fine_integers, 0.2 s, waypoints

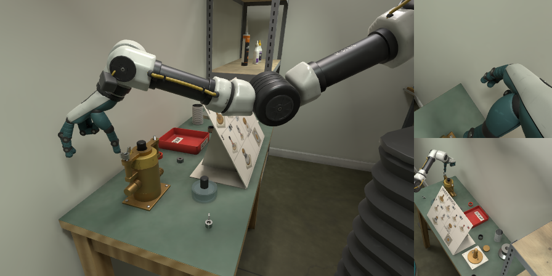R 658 -443 190, 0 0 -100, 95 -31 0, 88, tips 15 -5 124, 24 98 126, 6 98 125, -10 40 66, -22 39 60. Base. Camera 608 93 434, -37 -83 -41, -91 40 1
65766,-44313,18971,-25373,-18486,10,8783,1489,-480,12433,2365,9794,12572,637,9812,12546,-981,4017,6579,-2158,3926,5959,0,0,0

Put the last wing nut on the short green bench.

60788,-43210,18971,-25326,-18554,5,8804,1509,-489,12430,2360,9790,12574,629,9868,12499,-990,4107,6517,-2141,3928,5966,-19,-61,-1
